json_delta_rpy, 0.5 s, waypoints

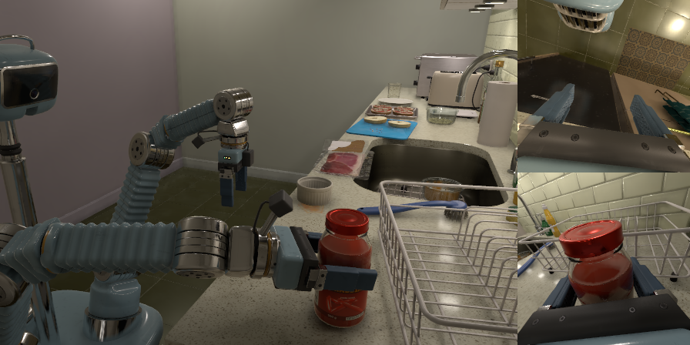R 729 -149 998, 91 38 -17, 39 -92 0, 79. L 425 203 931, 0 0 -100, 0 100 0, 94. Camera 728 -675 1315, -25 91 -33, 96 27 1

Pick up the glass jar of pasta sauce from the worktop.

{"right": {"position": {"x": 0.7, "y": 0.3, "z": 16.0}, "grip": 0.74}, "left": {"position": {"x": 0.1, "y": 0.0, "z": 0.0}}}
